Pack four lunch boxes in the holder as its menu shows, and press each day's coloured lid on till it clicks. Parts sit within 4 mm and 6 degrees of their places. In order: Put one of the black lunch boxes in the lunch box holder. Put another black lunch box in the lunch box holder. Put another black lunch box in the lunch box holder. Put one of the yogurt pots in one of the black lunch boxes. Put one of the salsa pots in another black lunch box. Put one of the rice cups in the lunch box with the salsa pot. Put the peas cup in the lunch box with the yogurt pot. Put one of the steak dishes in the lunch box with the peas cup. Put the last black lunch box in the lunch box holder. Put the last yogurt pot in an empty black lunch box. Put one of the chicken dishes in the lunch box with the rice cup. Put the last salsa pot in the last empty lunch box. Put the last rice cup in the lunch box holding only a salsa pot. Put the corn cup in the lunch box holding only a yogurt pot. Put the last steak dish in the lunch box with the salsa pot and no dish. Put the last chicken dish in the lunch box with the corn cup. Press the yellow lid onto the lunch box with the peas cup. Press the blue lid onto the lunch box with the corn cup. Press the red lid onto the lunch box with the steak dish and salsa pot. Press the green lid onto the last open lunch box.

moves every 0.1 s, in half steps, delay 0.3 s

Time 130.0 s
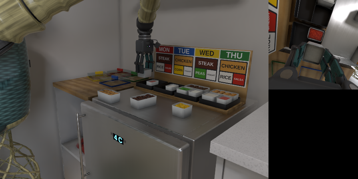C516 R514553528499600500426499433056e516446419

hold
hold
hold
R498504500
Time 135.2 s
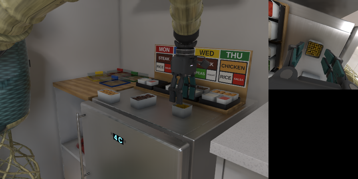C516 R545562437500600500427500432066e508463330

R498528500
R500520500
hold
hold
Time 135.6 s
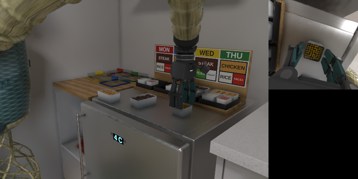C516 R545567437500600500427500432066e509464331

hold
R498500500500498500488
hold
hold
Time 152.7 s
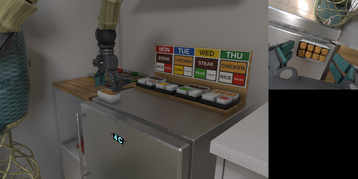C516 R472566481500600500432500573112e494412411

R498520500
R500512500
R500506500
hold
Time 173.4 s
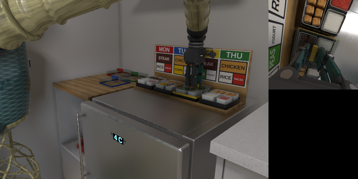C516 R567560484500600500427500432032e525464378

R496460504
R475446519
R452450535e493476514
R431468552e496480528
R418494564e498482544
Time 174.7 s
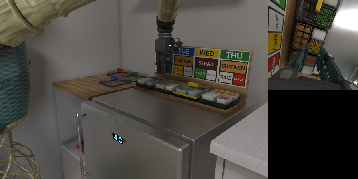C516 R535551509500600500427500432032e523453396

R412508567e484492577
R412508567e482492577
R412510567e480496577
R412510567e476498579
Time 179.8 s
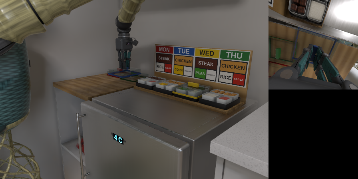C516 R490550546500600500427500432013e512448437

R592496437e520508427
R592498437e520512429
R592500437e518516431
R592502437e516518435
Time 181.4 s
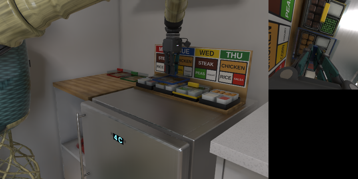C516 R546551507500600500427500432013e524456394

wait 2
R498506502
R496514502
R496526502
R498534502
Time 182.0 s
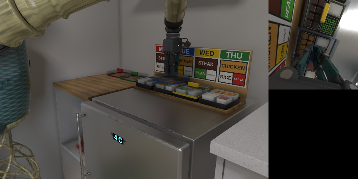C516 R546551507500600500427500432013e524456394

R494528502500502498500
R492512500500502496500
R492504500500500494500e500500498
R494504500500500492500
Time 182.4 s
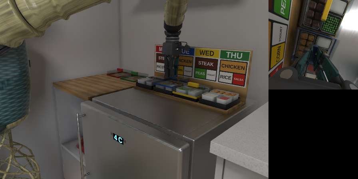C516 R545556507500600500427500432013e524458396

R502506500500500496500
R508504500
R508510500500500506500
R506516500502498508500
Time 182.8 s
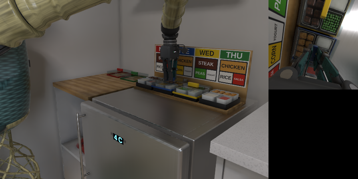C516 R544558507504600500426503432013e524458396

R502526500
R500536500
R500538500504500504500
R502540498
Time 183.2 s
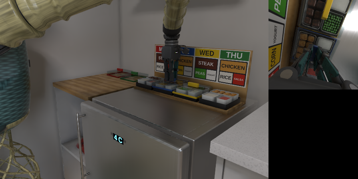C516 R545559507502600498426500433013e525459397

hold
hold
hold
R502524498
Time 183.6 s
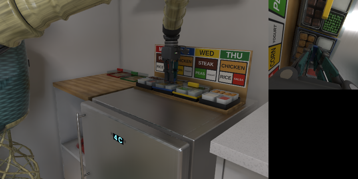C516 R545559507502600499426501432013e525459397

R500508498e503508490
R500496498e503506490
R500488498
R498488500
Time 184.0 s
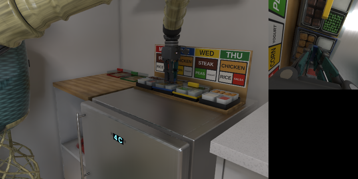C516 R545559507501600500426501432013e525459397

R498492502
hold
hold
hold
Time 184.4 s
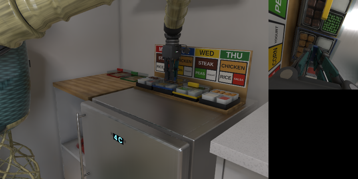C516 R545558507500600500426500432013e525460395

hold
hold
hold
R500488500
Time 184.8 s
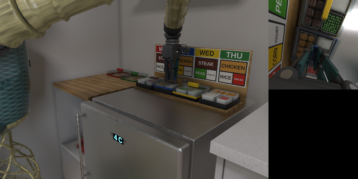C516 R545558507500600500426500432013e525459395

R500474500
R498468500
R498470500
R500480500
R500490502
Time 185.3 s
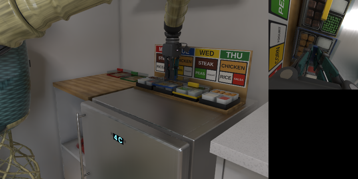C516 R545555507500600500426500432013e524458395

hold
hold
hold
R500506500504500502500
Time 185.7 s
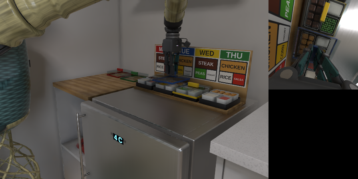C516 R545551507500600500426500432013e523456394

R500514498508500504500
R500526498e509524488
R500534500e508524498
R494528502
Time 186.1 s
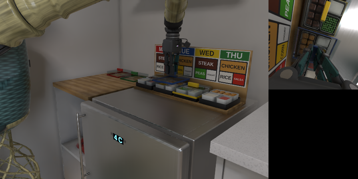C516 R545552507499600502426501432013e524456394

R490512501500500496500
R490504499498500494500
R496504500498500492500
R504506502500500496500
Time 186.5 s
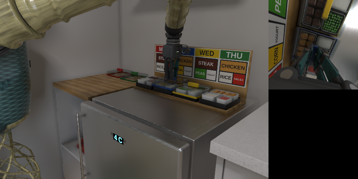C516 R545557507498600503426501432013e525460393

R508506500500500502500
R508508498500500506500
R506514500502500508500
R502526500
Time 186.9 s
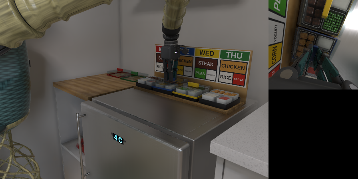C516 R545559507502600503426503432013e525459394

R500538500
R500540500
R500542498
hold
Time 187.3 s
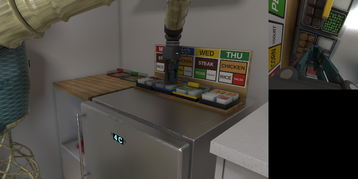C516 R545559507499600502426501433013e525460395

hold
hold
R500524498e506518492
R500508498
R500496498
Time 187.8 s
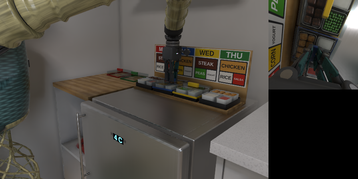C516 R545560507499600503426501433013e525461395

R500488500
hold
R498492502
hold
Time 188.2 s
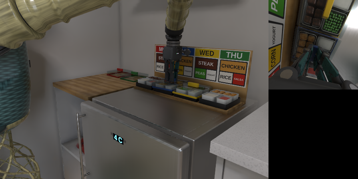C516 R546559507498600503426501432013e525461393

hold
hold
hold
R498488500
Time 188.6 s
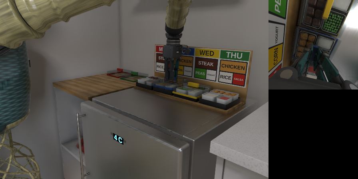C516 R545558507498600503426501432013e525460393

R500474500
R500466500
R498468500e496492494
R498480500
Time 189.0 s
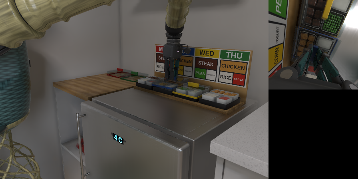C516 R545556507498600503426501432013e525460393

R500492500
hold
hold
hold
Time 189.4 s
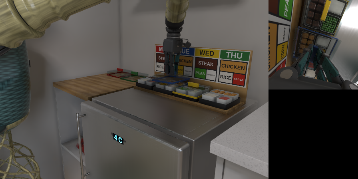C516 R545551507498600503426501432013e524458392

hold
R500506500504498504500
R500514500506498506500
R500528500
R500538502
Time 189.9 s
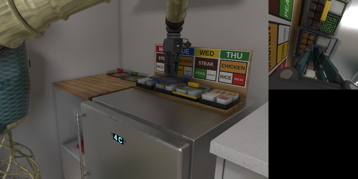C516 R545551507498600504426501432013e524458392

R494528502500500498500
R490512501500500496500
R492504502500500494500
R496506500500500494500
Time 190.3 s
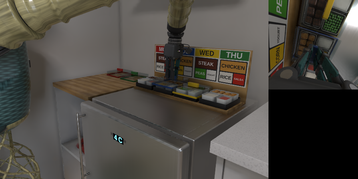C516 R546557507495600506427500432013e525461391

R502506500
R508504500500500500500
R508510500500500504500e506516500
R506518500500500508500e508524498
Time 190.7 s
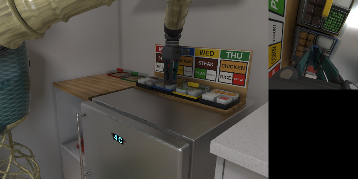C516 R544559507499600506427503432013e525460392

R502530500e508524498
R500544500e508526496
R500548500
R502550498
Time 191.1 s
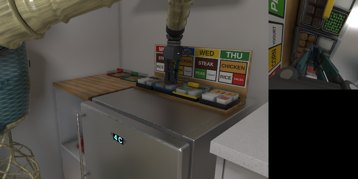C516 R545559507496600504427500432013e526462393

hold
R502550498
hold
hold
R500528498
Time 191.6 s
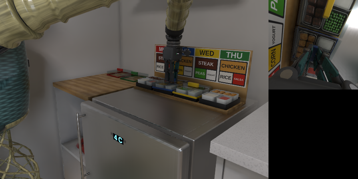C516 R545560507498600504427501432013e526462394

R500508498
R500498498
R500490500
R500490502502500502500
R498492502
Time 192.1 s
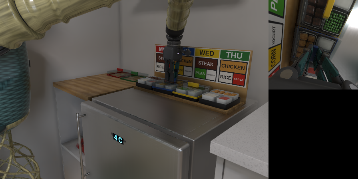C516 R546559507496600505427501432013e526462393

hold
hold
R500500500
hold
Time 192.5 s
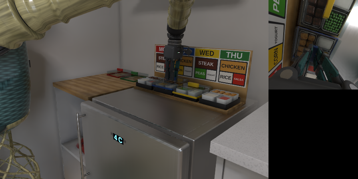C516 R546558507495600506427500432013e526462392

R500498500
R500488500
R498476500e498496494
R498468502
R500468500
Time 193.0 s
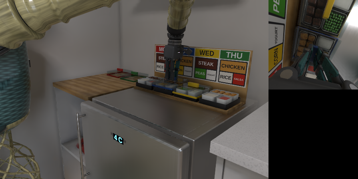C516 R546558507495600506427500432013e526462392

R500478500
hold
hold
R500500502
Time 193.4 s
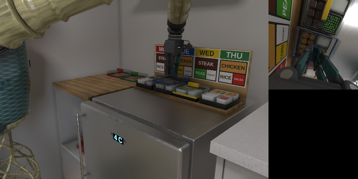C516 R546551507495600506427500432013e525460390

hold
hold
hold
R498504500
R498512502
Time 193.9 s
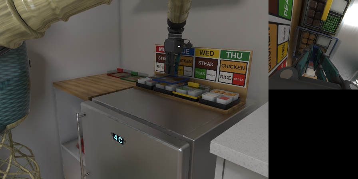C516 R546551507495600506427500432013e525459390

R498528502
R498538500
R496528500500500498500e506514502
R492512500500500496500
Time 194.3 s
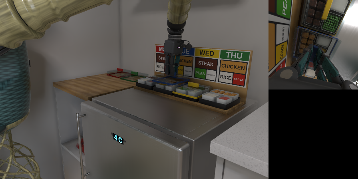C516 R545552507495600506427500432013e525460391

R492504500500500494500
R494504502500500492500
R502504502
R508502502
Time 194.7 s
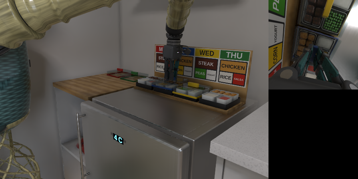C516 R545558507497600506427502432013e526462391

hold
R502498502
hold
hold
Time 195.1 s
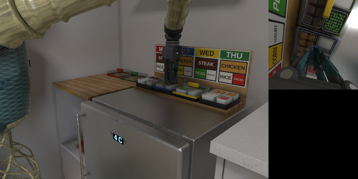C516 R545559507499600506427504432013e525461392

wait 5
R500500500
hold
R502502500500500500500
R502504500500500502500
R502508500500500506500
R502514500502500508500
R500526500
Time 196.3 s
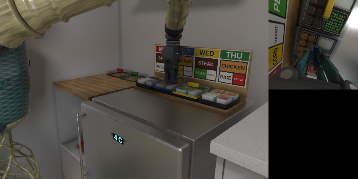C516 R545559507499600506427503432013e525461392

R500536500
R500540500
R500542498
hold
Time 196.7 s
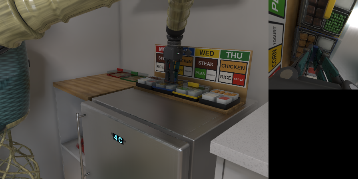C516 R546560508497600504427501432013e526462393

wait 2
R500524498
R500508498e505516482
R500498498e503512482
R500490500e501504488
